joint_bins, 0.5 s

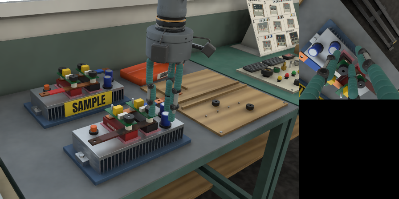R joints 32 27 28 119 -9 39 -69, 363 -353 126, 0 1 -100, 0 100 1, 41. Torso joints 804. Camera 829 138 494, -58 -68 -45, -78 63 6

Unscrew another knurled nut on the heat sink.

130 123 140 104 127 142 138 81 128
